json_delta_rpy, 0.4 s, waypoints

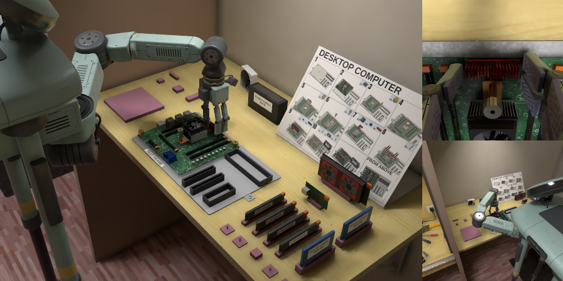R 686 36 892, -1 0 -100, -1 -100 0, 67. Base. Camera -71 -976 1761, 48 65 -60, 80 -59 0

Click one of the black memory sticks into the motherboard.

{"arm": {"position": {"x": -10.4, "y": -35.1, "z": 60.6}, "grip": 0.22}, "base": {"forward": 0.1, "left": 0.0, "turn_left": 0.0}}
